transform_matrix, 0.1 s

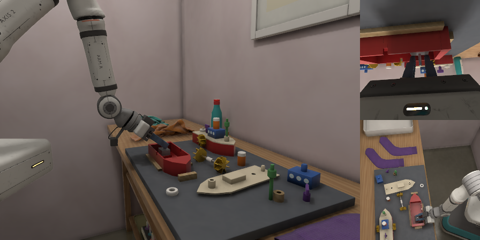R 477 331 72, 68 36 -64, -47 88 0, 20. Camera 612 -436 290, -10 98 -17, 100 9 -2
matrix: -0.561 -0.467 0.683 0.477 -0.297 0.884 0.360 0.331 -0.772 -0.001 -0.635 0.072; gripper: 0.020

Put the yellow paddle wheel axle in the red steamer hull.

matrix: -0.561 -0.467 0.684 0.475 -0.297 0.884 0.360 0.329 -0.773 -0.001 -0.635 0.078
